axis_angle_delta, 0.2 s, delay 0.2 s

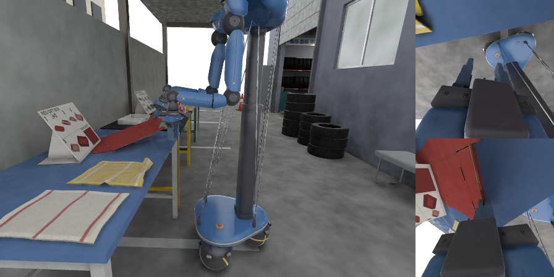R 527 -198 949, 39 21 -90, -78 -44 -44, 2. L 384 199 912, 0 1 -100, -47 -88 0, 50. Base. Camera 332 1422 1232, -11 -96 -26, -99 11 3

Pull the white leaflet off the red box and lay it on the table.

right position: 1.8 0.8 4.1; rotation: -0.53 0.85 -0.03 6.8; gripper: 0.0
left position: 0.0 0.0 0.0
base: 0.0 0.0 0.0
